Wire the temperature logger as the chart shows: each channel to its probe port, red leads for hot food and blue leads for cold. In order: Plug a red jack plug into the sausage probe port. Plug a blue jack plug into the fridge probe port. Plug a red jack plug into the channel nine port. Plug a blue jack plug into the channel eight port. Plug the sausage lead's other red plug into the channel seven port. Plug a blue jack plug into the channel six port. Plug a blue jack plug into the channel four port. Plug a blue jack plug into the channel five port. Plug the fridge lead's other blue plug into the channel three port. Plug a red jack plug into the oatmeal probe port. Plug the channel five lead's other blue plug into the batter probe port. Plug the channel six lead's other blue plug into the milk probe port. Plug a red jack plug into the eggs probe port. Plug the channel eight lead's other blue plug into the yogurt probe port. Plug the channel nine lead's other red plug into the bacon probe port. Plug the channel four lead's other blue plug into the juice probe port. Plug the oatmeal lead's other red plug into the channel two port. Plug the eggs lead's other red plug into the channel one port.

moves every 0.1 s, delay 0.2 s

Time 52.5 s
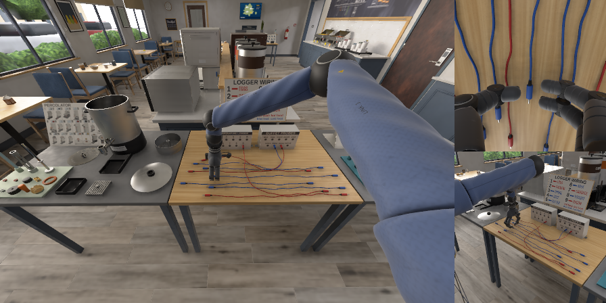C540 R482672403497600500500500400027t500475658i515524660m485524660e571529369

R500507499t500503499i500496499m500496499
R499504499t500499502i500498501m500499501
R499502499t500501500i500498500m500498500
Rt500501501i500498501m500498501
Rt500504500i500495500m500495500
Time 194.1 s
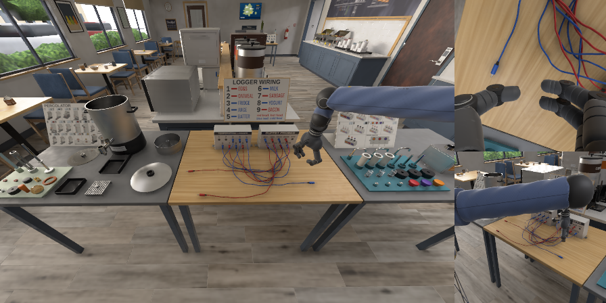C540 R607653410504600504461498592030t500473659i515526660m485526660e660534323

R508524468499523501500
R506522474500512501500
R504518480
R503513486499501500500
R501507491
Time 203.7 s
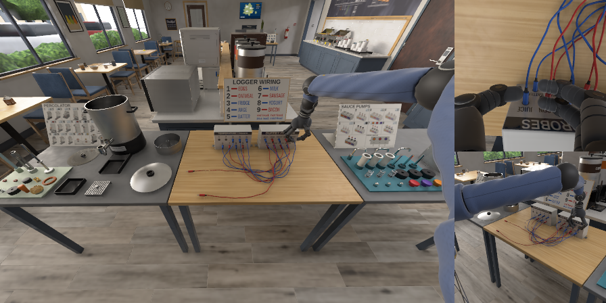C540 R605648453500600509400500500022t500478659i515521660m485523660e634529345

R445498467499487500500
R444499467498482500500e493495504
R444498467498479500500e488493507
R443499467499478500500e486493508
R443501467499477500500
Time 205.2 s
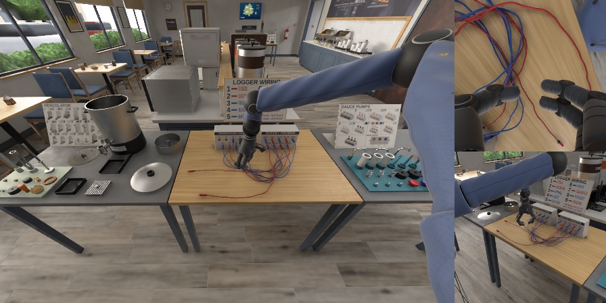C540 R520650400497600504449502414030t500473659i515526660m485526660e611518355

R446513468499479500500e456507516
R446514468499481500500
R448514469500485500500
R453513472500492500500
R460514476500497501500e464514509
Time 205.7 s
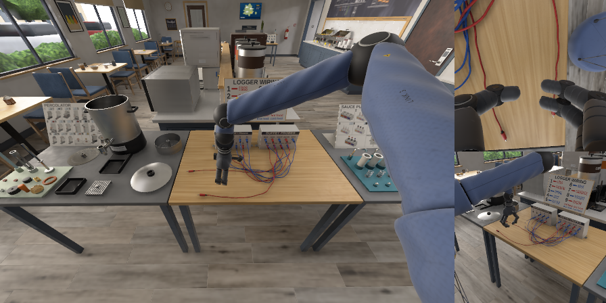C540 R491657384497600501486500401030t500473659i515526660m485526660e587520364

R469515482500499501500
R478516487
R486513491
R492508494
R496503497
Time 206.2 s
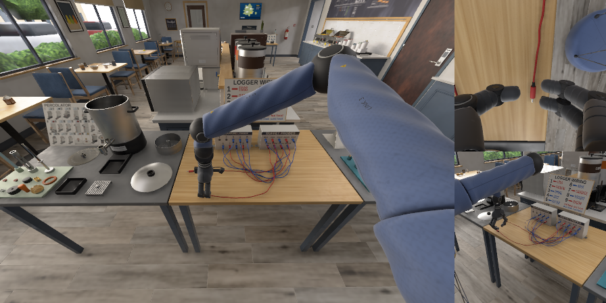C540 R472666373497600501494500400030t500473659i515526660m485526660e569527369

hold
hold
hold
R500504499
R500509498t500504500i500496500m500495500
R499512498t500505499i500498499m500498499
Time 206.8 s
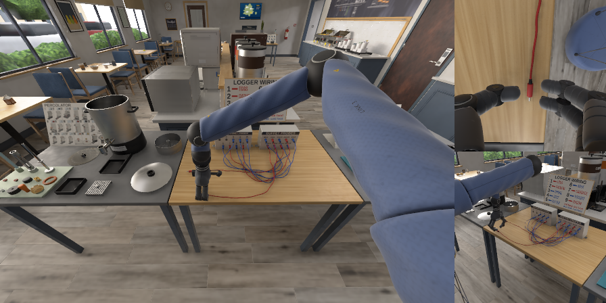C540 R470669372496600501494500400030t500473659i515526660m485526660e567529370

R499511499500499500500t500504500i500497500m500497500
R499510499t500502499i500498499m500498499
R499507499t500505498i500495498m500495498
R499504499t500499500i500499500m500499500
R499501499t500502499i500497499m500497499
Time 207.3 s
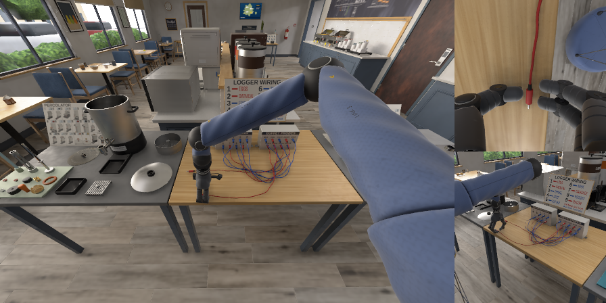C540 R470675371496600500495500400022t500477658i515523660m485523660e566534370

R499500499t500502501i500497501m500496501
Rt500503501i500496501
Rt500503501i500496501m500496501
Rt500503501i500495501m500496501
Rt500503500i500495500m500495500
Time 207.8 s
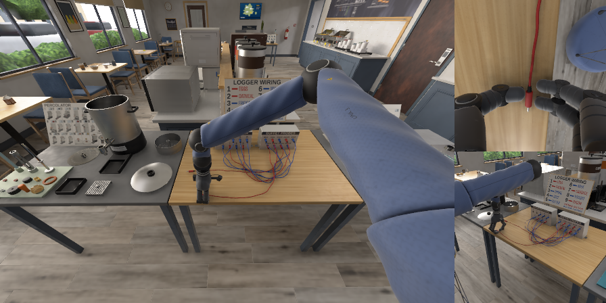C540 R470676371496600500495500400014t500481658i515518660m485517660e566535371

Rt500504500i500495500m500495500
Rt500504500i500495500m500495500
Rt500501500i500495500m500495500
Rt500499500i500494500m500500499
Ri500494499
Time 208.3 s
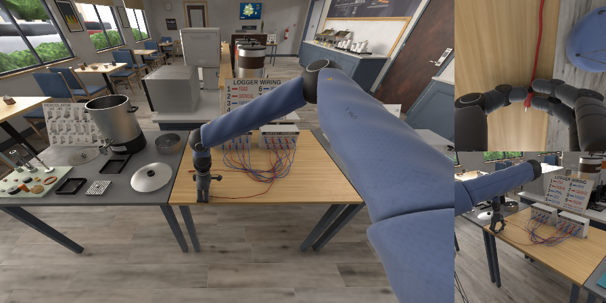C540 R470676371496600500495500400004t500485659i515511661m485512661e566535371

Ri500493499m500501499
Rt500505498i500497498m500496499
hold
hold
hold
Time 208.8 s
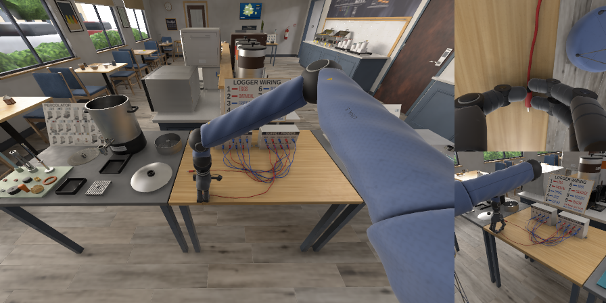C540 R470676371496600500495500400003t500483659i515506661m485512660e566535371

R499489500i500497498
R500478503500501499500e502483497
R505469516500506500500
R510466531500513500500t500505497i500496497m500495497
R514467542500523500500
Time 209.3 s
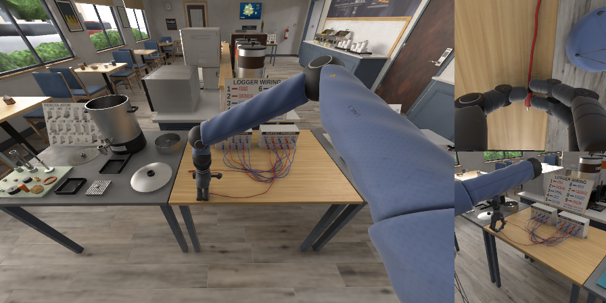C540 R470671372497600500494500400002t500484659i515507661m485511661e566531370

R514471545500531500500t500506496i500495497m500494497e516493497
R514473547500535500500e515494497
R515475547500536500500e511498498
R516478548501537500500t500508496i500494497m500493497e509502499
R517481549501537500500e506504500
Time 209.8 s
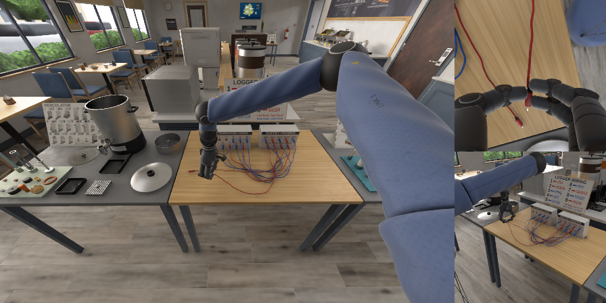C540 R477655394497600502451500413002t500484659i515507661m485511661e576524367

R518486549501536500500e502506501
R519490549501535500500t500509495i500493496m500491496
R520495552501535500500
R521500552501533500500t500510494i500492495m500491495
R519506550502522499500
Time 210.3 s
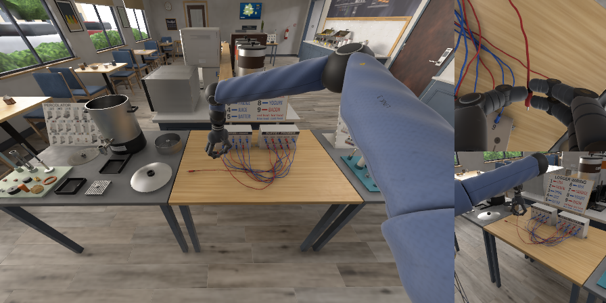C540 R488647421498600504407499464002t500485659i515507661m485511661e579526367

R515511547502510499500t500511493m500490494e480514505
R508514539t500512493i500491494m500489494
R503515530502501499500
R500513520
R499509511t500513492i500490493m500488493
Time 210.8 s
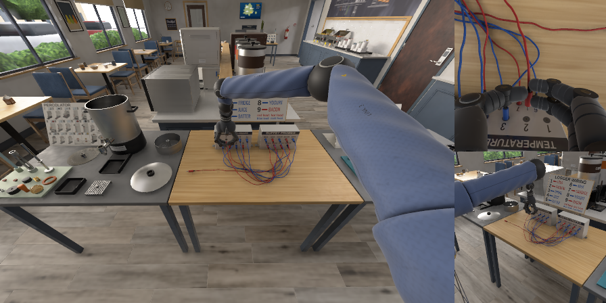C540 R497651447499600504400500499002t500485659i515507661m485511661e571534370

R499504504501499500500
hold
R499498499501499500500t500515491i500489493m500487493
hold
hold
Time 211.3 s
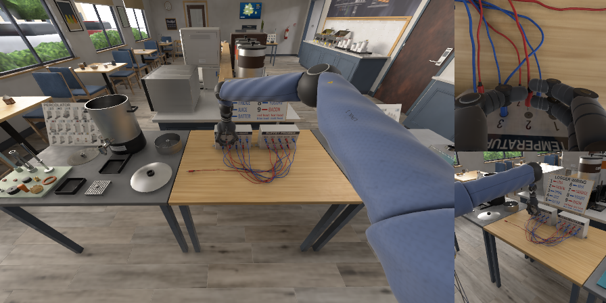C540 R497655454500600505400500499002t500485659i515507661m485511661e567538371

Rt500516490i500488492m500486492
R498499501502499500500
R498499502503499500500t500517489i500487491m500485491
R499498503
R500498504
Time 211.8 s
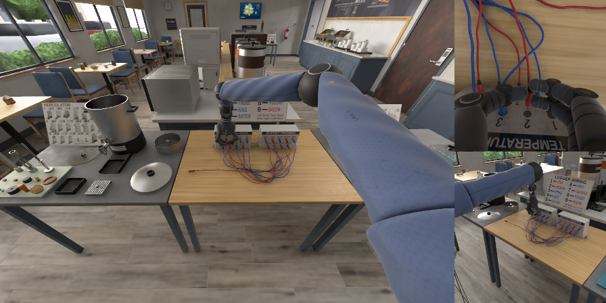C540 R497655454500600507400500498001t500485659i515507661m485511661e567538370

R499499504t500518488i500486491m500484490
R499499503
R499498503
R499498504
hold
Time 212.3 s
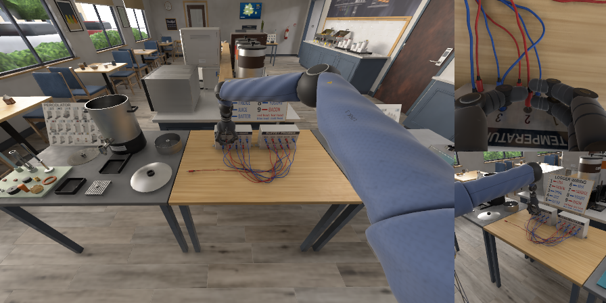C540 R497655457500600508400500498001t500485659i515507661m485511661e566538371

R499499501
hold
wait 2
R499499501
R499499504
R499499505
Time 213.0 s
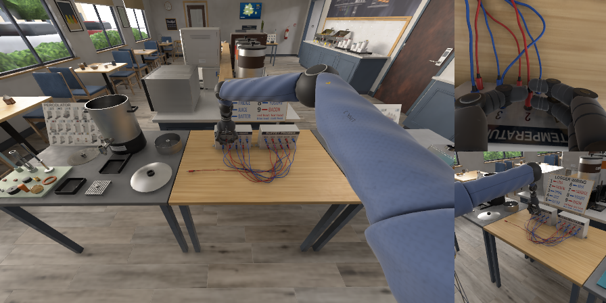C540 R497655458500600508400500498001t500485660i515506661m485511661e565538371

R499499506
R500499508
R500498508
R500499503
R500499501
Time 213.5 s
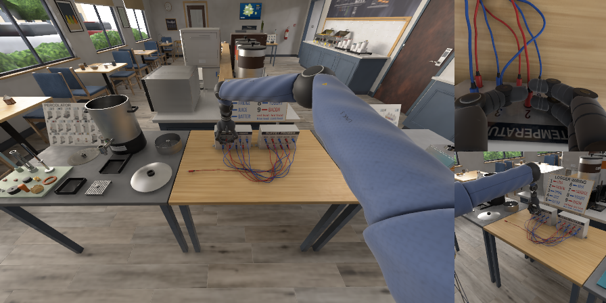C540 R497655460500600508400500498001t500485660i515506661m485511661e563539372

R500499499
R500499498
R499499500
R499498502
Rt500516490i500489492m500486492
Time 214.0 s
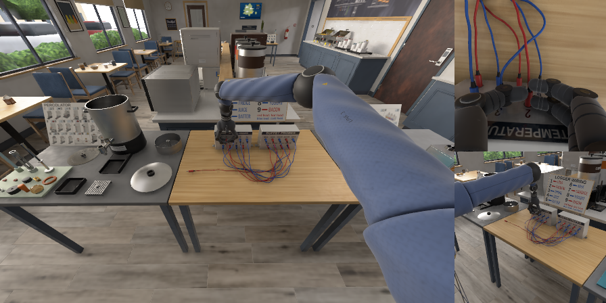C540 R497655459500600508400500498001t500485660i515506661m485511661e564539371

Rt500507495i500499496m500495496
R500499501t500498498i500509498m500505498
Rt500495499i500512499m500508499
Rt500493500i500512500m500508499
Rt500493501i500507501m500505501
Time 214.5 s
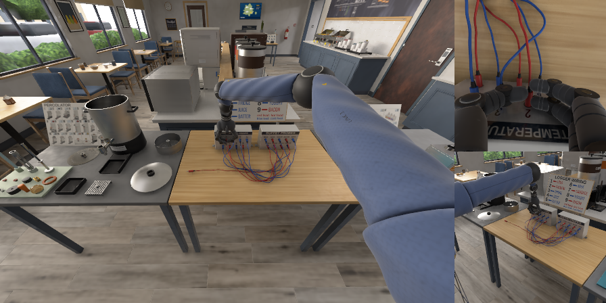C540 R497655460500600508400500498003t500485659i515509660m485512660e563539371

R500498498t500496501i500501500m500500501
R500493495t500494501i500502500m500502500
R500484491t500495501m500502500
R495477480500497500500t500498500e509482497
R487476466500492500500t500501500
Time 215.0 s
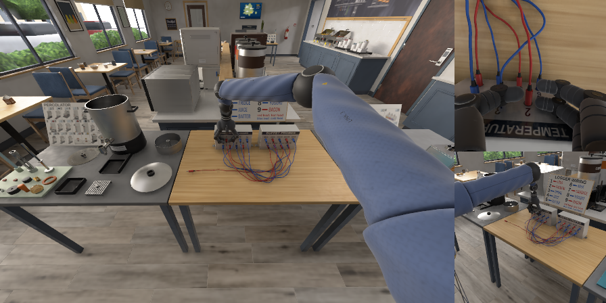C540 R497654459500600508400500498019t500477659i515519660m485519660e564538371

R478482461499484499500t500498500i500505500m500505500
R471490466499474499500
R466497471499467499500
R465500473498465499500
R465502474498465499500e476492500
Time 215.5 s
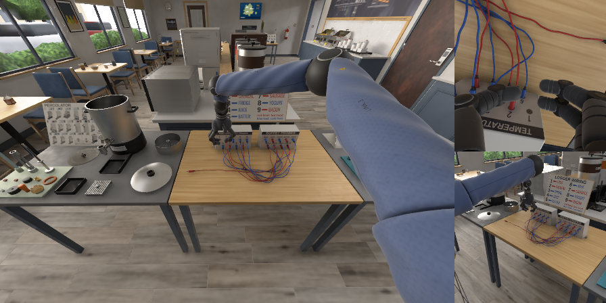C540 R489645445499600508403501474028t500474659i515524660m485524660e569528369

R466503475499465499500
R466506474499465499500
R467509475499465499500
R468512476499466499500
R468514476499466499500e469500499
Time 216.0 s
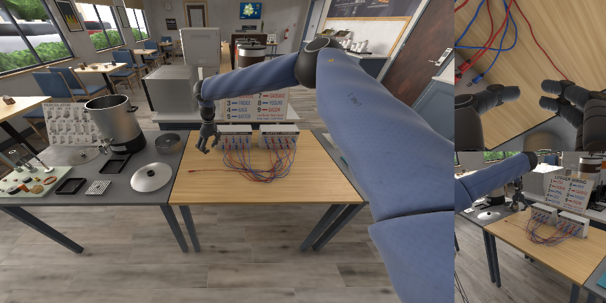C540 R471647431497600504440502420030t500473659i515526660m485526660e558523368

R470518477499467499500e469500498
R470522478500468500500
R475526481500476500500
R481527486500487500500
R487523491500495500500
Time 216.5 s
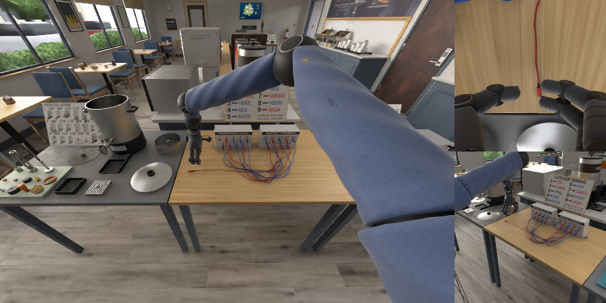C540 R455657419497600500500500400030t500473659i515526660m485526660e543522368

R492518493
R496510495
R498503497
hold
hold
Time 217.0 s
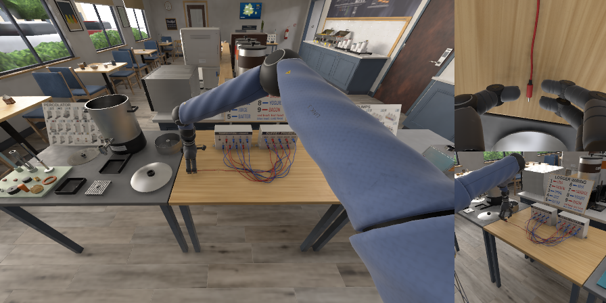C540 R448669414497600500512500401030t500473659i515526660m485526660e536529368

R499500499
R499504499
R499508498500501500500t500504500i500496500m500496500
R499511498500502500500t500504499i500499500m500499500
R500511499t500507497i500496498m500496498
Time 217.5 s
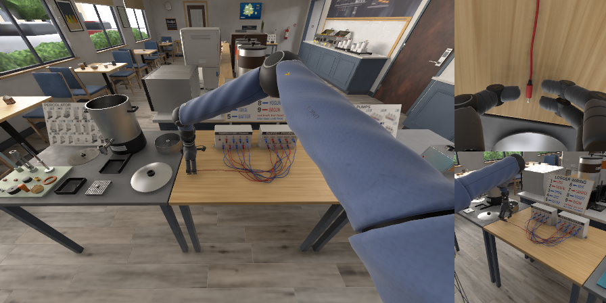C540 R448670414497600500511500401030t500473659i515526660m485526660e536530369

R500509500t500500499i500499500m500499500
R499507500t500502499i500497499m500496499
R499504499t500505498i500495498m500494498
R500502499t500503502i500496501m500496501
R500500499t500502502m500497501
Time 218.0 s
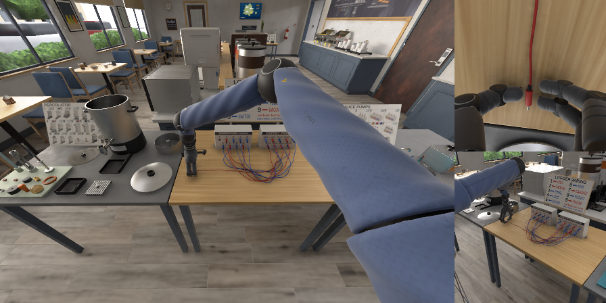C540 R448676414497600500510500400021t500478657i515522659m485521659e535534369

Rt500501502i500497502m500497502
Rt500503500i500496500m500496500
Rt500504500i500495500m500495500
Rt500504500i500495500m500495500
Rt500504500i500495500m500495500
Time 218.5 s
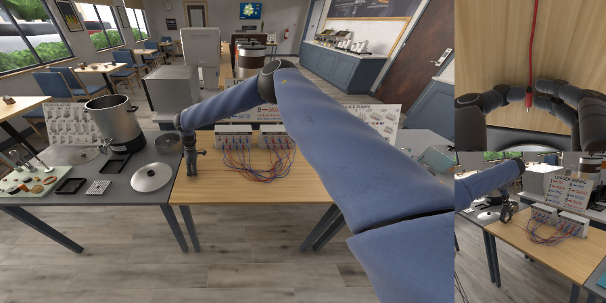C540 R448676414497600500510500400010t500483658i515516660m485515660e535535369

Rt500499500i500495500m500499500
Ri500495500m500501500
Ri500495500
Ri500495500
Ri500494500
